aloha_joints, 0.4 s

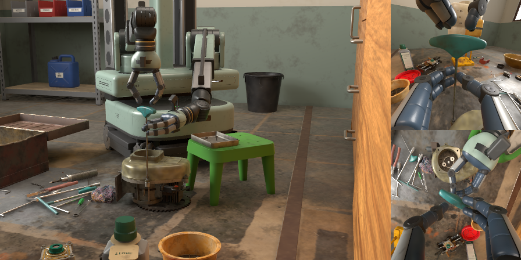R joints 18 98 200 0 -98 -73, 634 -357 370, 0 0 -100, 58 82 0, 25, tips 0 -22 146, 12 21 146, -12 20 147. L joints -31 69 200 106 -41 -26, 631 -353 277, 34 -93 -11, -94 -34 0, 0, tips 0 9 145, 12 -9 147, -12 -9 147. Torso joints 18. Camera 1989 -900 585, -87 45 -21, 46 89 0
[-0.534, 1.202, 0.200, 1.847, -0.715, -0.446, 0.00, 0.000, 0.009, 0.145, 0.012, -0.009, 0.147, -0.012, -0.009, 0.147, 0.310, 1.713, 0.200, -0.002, -1.715, -1.268, 0.20, 0.000, -0.022, 0.146, 0.012, 0.021, 0.146, -0.012, 0.020, 0.147, 0.018]

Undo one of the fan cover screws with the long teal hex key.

[-0.534, 1.202, 0.200, 1.847, -0.715, -0.447, 0.00, 0.000, 0.002, 0.143, 0.012, -0.003, 0.144, -0.012, -0.004, 0.145, 0.314, 1.713, 0.201, 0.001, -1.716, -0.236, 0.20, 0.000, -0.022, 0.145, 0.012, 0.020, 0.146, -0.012, 0.021, 0.147, 0.018]
